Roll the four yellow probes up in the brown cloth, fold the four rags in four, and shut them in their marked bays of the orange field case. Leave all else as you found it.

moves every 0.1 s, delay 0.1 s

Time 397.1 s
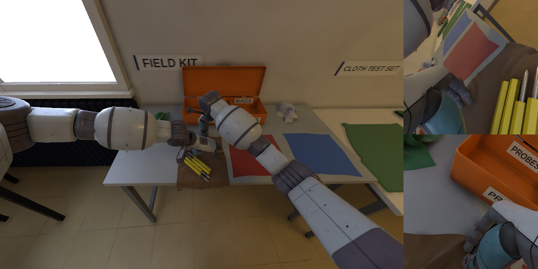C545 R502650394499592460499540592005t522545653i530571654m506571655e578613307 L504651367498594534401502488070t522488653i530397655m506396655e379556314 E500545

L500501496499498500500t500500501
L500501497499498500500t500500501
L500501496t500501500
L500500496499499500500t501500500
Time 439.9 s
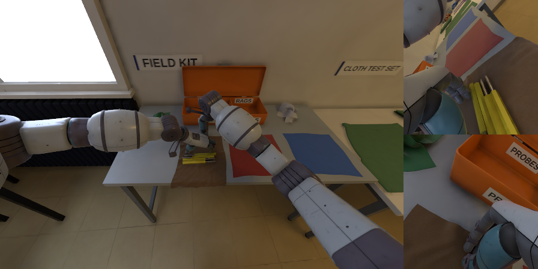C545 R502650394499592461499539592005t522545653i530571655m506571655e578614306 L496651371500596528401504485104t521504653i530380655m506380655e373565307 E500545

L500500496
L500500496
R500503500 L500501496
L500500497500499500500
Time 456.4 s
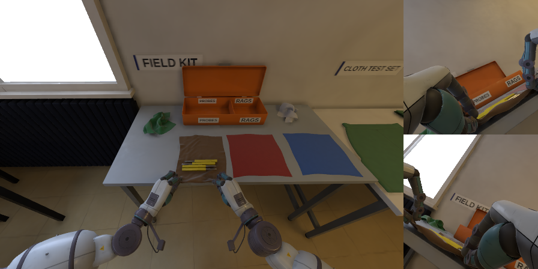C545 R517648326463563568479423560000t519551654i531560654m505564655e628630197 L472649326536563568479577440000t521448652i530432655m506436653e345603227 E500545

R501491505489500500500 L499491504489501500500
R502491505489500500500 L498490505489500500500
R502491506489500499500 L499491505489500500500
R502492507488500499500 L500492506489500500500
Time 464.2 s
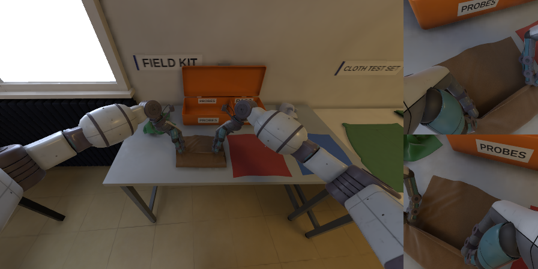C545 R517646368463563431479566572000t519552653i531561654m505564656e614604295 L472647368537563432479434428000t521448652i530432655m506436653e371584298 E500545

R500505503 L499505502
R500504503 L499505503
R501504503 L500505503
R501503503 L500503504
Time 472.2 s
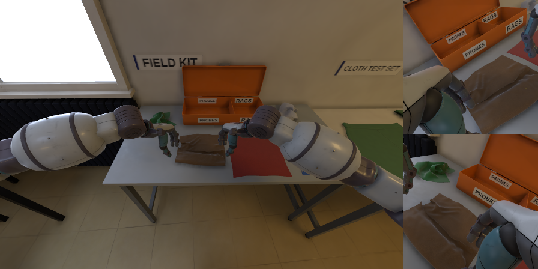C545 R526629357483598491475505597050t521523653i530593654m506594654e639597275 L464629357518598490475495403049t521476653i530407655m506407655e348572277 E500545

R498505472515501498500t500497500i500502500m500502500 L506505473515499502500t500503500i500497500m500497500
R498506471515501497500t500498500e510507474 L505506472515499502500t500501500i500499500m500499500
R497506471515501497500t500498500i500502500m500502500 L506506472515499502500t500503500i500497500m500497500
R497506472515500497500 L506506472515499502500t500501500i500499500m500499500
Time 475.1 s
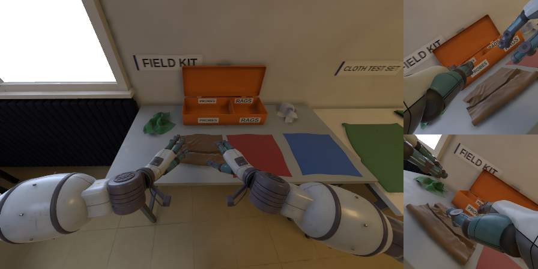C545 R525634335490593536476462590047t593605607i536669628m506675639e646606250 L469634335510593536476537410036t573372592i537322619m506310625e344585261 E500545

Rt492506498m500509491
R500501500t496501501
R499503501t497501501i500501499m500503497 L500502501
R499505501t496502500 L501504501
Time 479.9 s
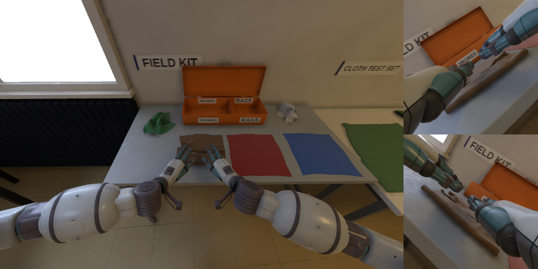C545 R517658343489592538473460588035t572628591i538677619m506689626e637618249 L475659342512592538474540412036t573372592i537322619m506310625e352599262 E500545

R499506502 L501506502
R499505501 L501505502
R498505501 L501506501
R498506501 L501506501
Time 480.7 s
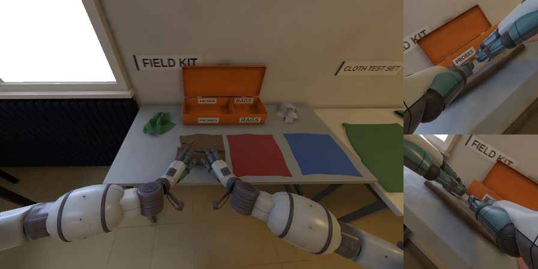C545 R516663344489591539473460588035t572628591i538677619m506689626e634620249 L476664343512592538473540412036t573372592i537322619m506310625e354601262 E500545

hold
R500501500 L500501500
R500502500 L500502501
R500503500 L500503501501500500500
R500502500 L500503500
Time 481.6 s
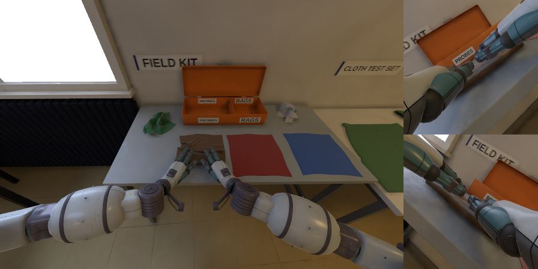C545 R516665344488591539473459587035t572628591i538677619m506689626e634621248 L476665343512591539473541413036t573372592i537322619m506310625e355602262 E500545

R499503500 L500503500
R499503500 L500503500
R500503500 L500503500
R500503500 L500503500
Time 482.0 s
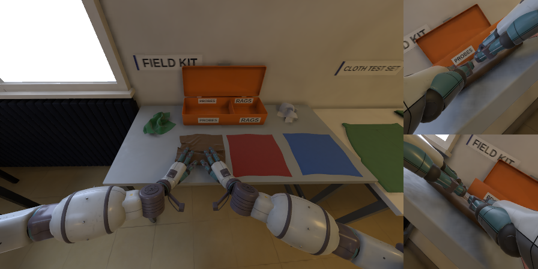C545 R516666344488591539473459587035t572628591i538677619m506689626e634621248 L476666343512591539473541413036t573372592i537322619m506310625e355602262 E500545

R500503500e501498502 L500503500
R500502500e501498502 L500503500
R500502500 L500503500
R500503500 L500503500
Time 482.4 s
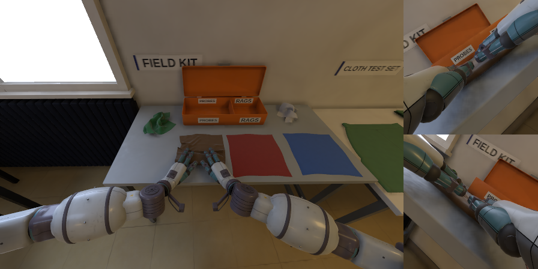C545 R516667344488591539473459587035t572628591i538677619m506689626e634621248 L476668343512591539473541413036t573372592i537322619m506310625e355603262 E500545

R500503500 L500503500
R500502500 L500503500
R500502500
L500501500
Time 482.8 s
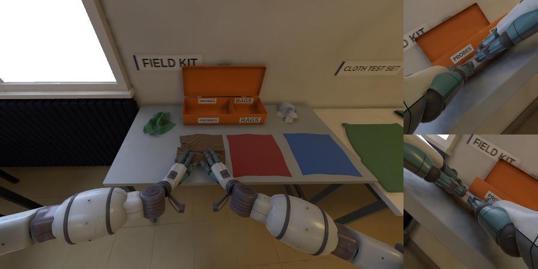C545 R515668344488591539473459587035t572628591i538677619m506689626e634621248 L476669343512591539473541413036t573372592i537322619m506310625e355604261 E500545

hold
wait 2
L500501500
R500501500
L500502500
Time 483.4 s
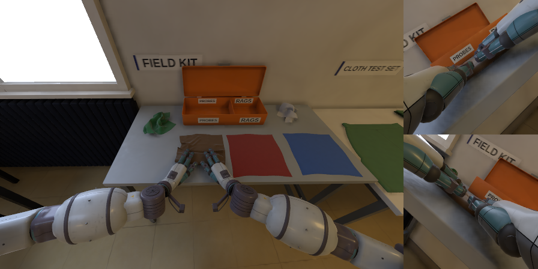C545 R516668344488591539473459587035t572628591i538677619m506689626e634621248 L476669343512591539473541413036t573372592i537322619m506310625e355604261 E500545

L500502500
R500501500 L500503499
Li500501500
Ri500500501 L500502500
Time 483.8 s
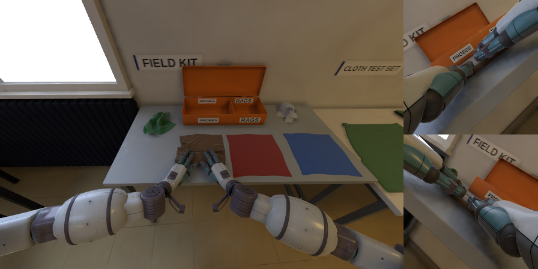C545 R515669344488591539473459587035t572628591i538678619m506689626e634622248 L476670343512591539474541413036t573372592i537321618m506310625e356604261 E500545

R500501500 L500502500
Ri499499502 L500502500i500501502
Li500502502
Ri500499501 Li500502503
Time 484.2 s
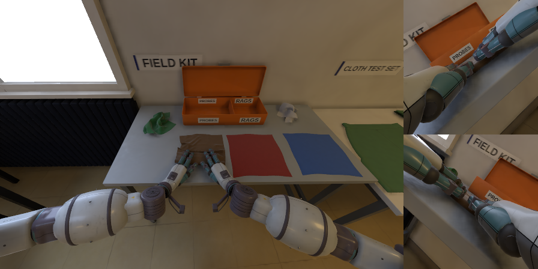C545 R515669344488591539473459587035t572628591i538679619m506689626e633622248 L476671343512591539474541413036t573372592i538321618m506310625e356605261 E500545

Ri500500499 Li500503503
R500501500
Ri500498502
L500501501i500502503
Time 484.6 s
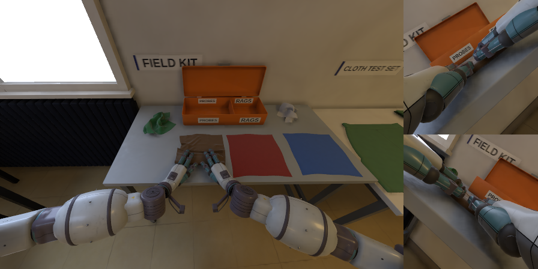C545 R515669344488591539473459587035t572628591i538679617m506689626e633622247 L476671343512591539474541413035t573372592i537323619m506310625e356605261 E500545

R500500501i500497503 L500502501i500503503
R500501503i500497503 L500502502i500502503
R500502504 L500502503
R500502505 L500501505
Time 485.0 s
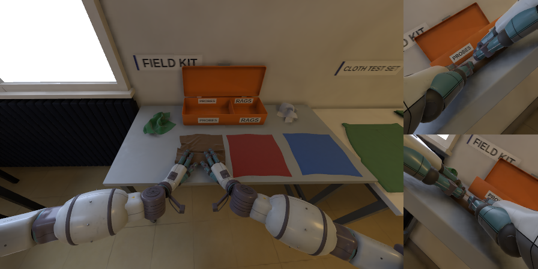C545 R515669345488591539473459587035t572628591i538677619m506689626e633622248 L476671344512591540474541413036t573372592i537322619m506310625e356605261 E500545

R500501505 L499502506
R500499506i500501499 L499502507
R500500506 L500502507t500499500i500502502
R500501506t500500501 L500502506t499499500
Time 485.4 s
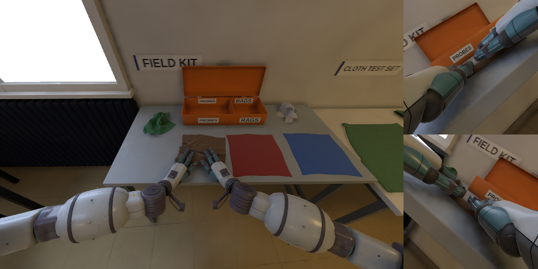C545 R515669347488591539473459587034t572628591i538676620m506689626e633622249 L476671346512591540473542413036t573372591i538322619m506310625e356605262 E500545

R500501506 L500502506
R500501506 L500501507t500500501i500502502
R500501506t501500500 L500502507t501501501
R500502506 L500502507t500501501i500501501
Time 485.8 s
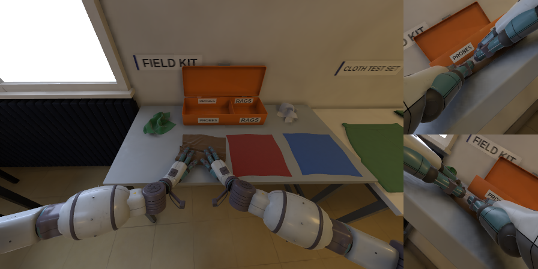C545 R515669349488591539473459587035t573628592i538677620m506689626e632622250 L476671348512591540473542413035t575372591i538324620m506310625e357605262 E500545

R501501506t502499500 L500502507t498500501
R500502506t499500501 L500502507
R500502506t500499501 L500502506499500501500t498500501
R500502506t498500501 L500501506i500501501m500501501
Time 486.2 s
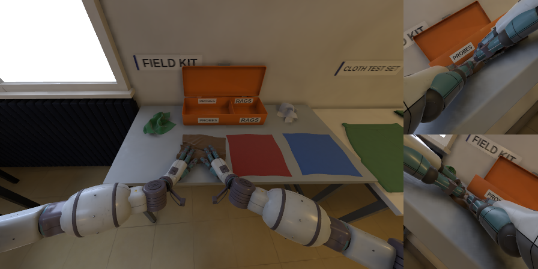C545 R515670352488591539473459587035t574628591i537677619m506689626e632622251 L476671350512591540473542413036t573372591i538323620m506309624e357605263 E500545

R500501506 L500501507
R500501506t498501501 L500502507t498499501m500502502
R500501506 L499502506
R500501506 L499502506t499500501m500501501
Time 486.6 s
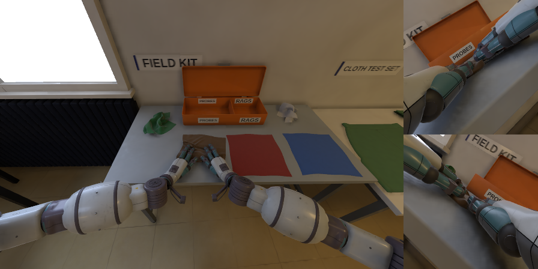C545 R516670354488591539473459587034t573628591i537677619m506689626e631622252 L476671353512591540473542413034t572372592i538323620m506310626e358605264 E500545

R500501506t500499501 L500502506i499500501
R500501506 L500502507
R500502506t500499501 L500502507
R500502506 L500503507m501500501
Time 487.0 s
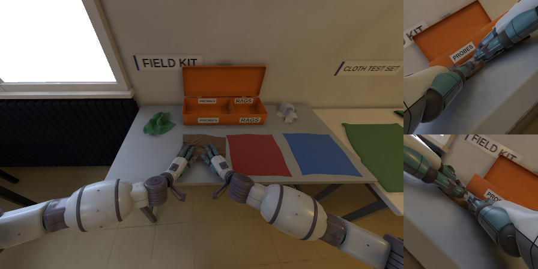C545 R516670356488591539473459587035t572628592i537677619m506689626e630622253 L476671355513591540473542413035t572372592i538322619m506311626e358605265 E500545

R500502506t499500501 L500503506i499502502m501500500
R500501506t498500501 L500502506
R500502505t500500501 L499502505
Rt500500501 L499502505i499502502
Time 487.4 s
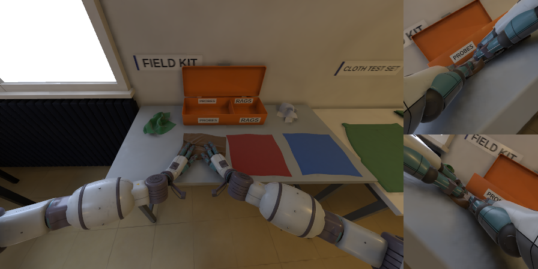C545 R515670358487591539473459587034t570629591i537677619m506689626e630622255 L476672357513591540473542413035t572372592i538322619m507310626e359606266 E500545

R501501502t501499501
R501501502t501499501 L500502503
Lt499500500i499502502
hold
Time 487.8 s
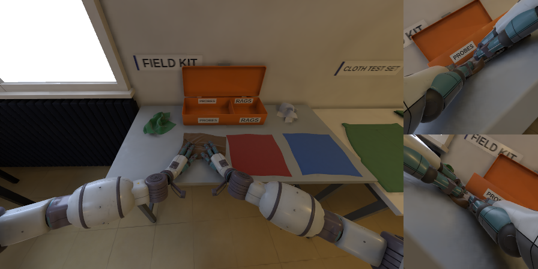C545 R516670359488591539473459587034t572629591i537677619m506689626e629622255 L476672358513591540473542413035t573372592i538322619m507311626e359605266 E500545

Rt501499502 L500502501i499503503
hold
Rt501498502i500500501 Lt498499500
Rt499500501
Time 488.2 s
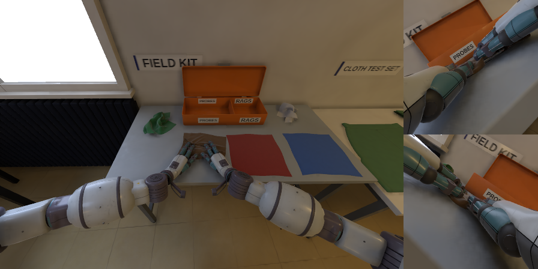C545 R516670359487591539474459587035t573628592i537677619m506689626e629622255 L476672358513591540473542414035t573372591i537323619m507311626e359606266 E500545

R500502500t497500501
Rt495501501 Lt500500501m500500501
Rt496501501i500499501 Li500502503
Rt500499502
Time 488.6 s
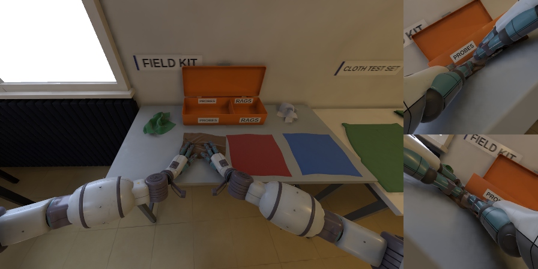C545 R515670359487591539474459587035t572628591i537678619m506689626e629622255 L476672358512591540473542413035t573372592i537323619m507309625e359606266 E500545

Rt500500501 Lm500499499
Rt502499500 Lt501500500i500503504m499500500
Lt500501500m500500499
R501503500499500499500t498499502 Lt501500500m500500499
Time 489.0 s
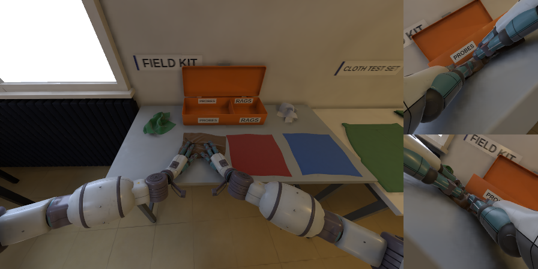C545 R516670359487591540474458587036t574628591i537679617m506690625e629623255 L476672358513591540473542413037t574372592i537322619m506309624e359606267 E500545

Rt499500501i501497503 Lt498499500i501503504
Ri501498502 Lm500503504
Li501502502m500503504
Ri500500501 Lt499500501
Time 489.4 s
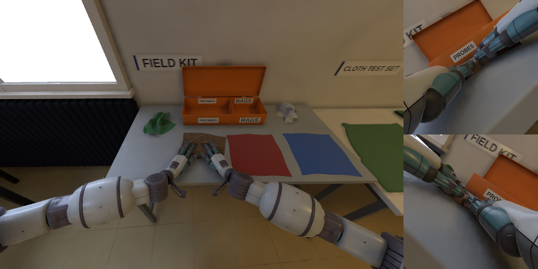C545 R516670359487591539473459587035t573628592i538677619m506690625e629622255 L476672358513591540473542413036t574372591i538322619m506310625e359605266 E500545

Li500502502
Ri499499501 Li500503503
Rt501500500 Lm501501501
Ri500497502 Lt498500500i499503503
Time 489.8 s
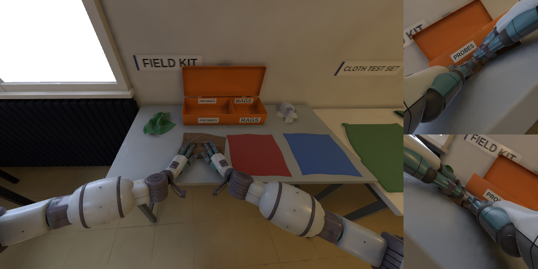C545 R516670359487591540474458587036t573628592i537678619m506690625e630622255 L476672358513591540473542413036t574373592i538323619m506310625e359606266 E500545

Rt499501500
Lt496499500
Rt497501500i502501497 Lt496500501
Ri502501497
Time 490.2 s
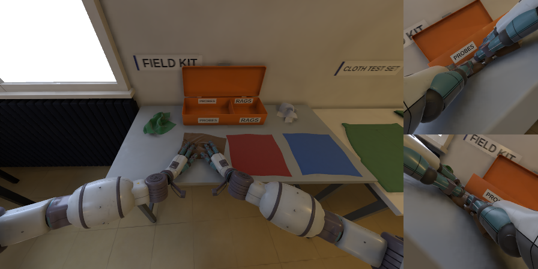C545 R516670359487591540474458587034t574628591i537675622m506690625e630623255 L476671358513591540473543414035t572372590i538323619m507310625e359606266 E500545

Ri502501497 Lt498501502
Rt499499501i501502495 Lt501501502
Rt500499501i502504492
Ri501503494 Lt502500501i499504505
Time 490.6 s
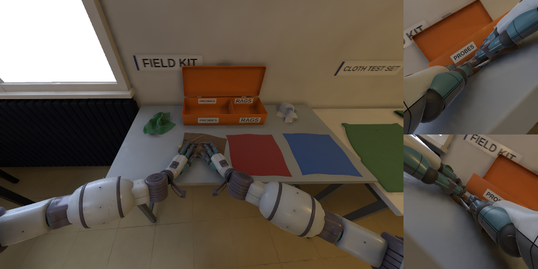C545 R516670359487591539474459587034t571629591i538677620m506690625e629623255 L476672358513591540473542413035t570372592i538322618m507310625e359606266 E500545

Rt502499501i499500500
Ri499497505 Lt501500500m499500501
Rt501499501i499498504 Lt501500500i499505506
Rt499500501 Lt502501500m499501501
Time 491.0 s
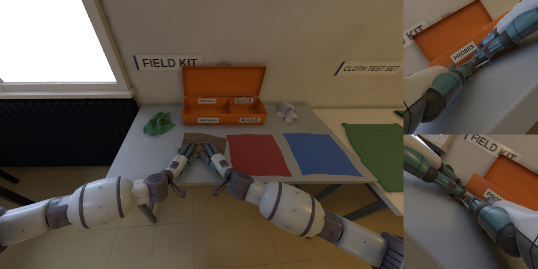C545 R516670359487591539473459587035t573628591i538677619m506690625e630622255 L476671358513591541473542414036t572372592i537322618m506309624e359606266 E500545

hold
Lt498499500i500505506
Rt498500502 Lt499499499m501506506
Lt499499499i501503504m501502501
